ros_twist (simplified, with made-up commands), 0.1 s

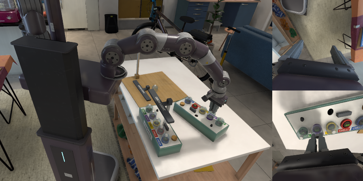R 183 -737 129, 13 -12 -98, 67 75 0, 12. L 337 462 296, 0 0 -100, 0 100 0, 94. Base. Camera -691 -436 803, 80 14 -58, 21 -97 6

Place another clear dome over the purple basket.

right_twist: {linear: {x: 0.001, y: 0.000, z: -0.027}, angular: {x: 0.00, y: 0.00, z: 0.00}}
right_gripper: {position: 0.011}
left_twist: {linear: {x: 0.000, y: 0.000, z: 0.000}, angular: {x: 0.00, y: 0.00, z: 0.00}}
left_gripper: {position: 0.094}
cmd_vel: {linear: {x: 0.000, y: 0.000}, angular: {z: 0.00}}
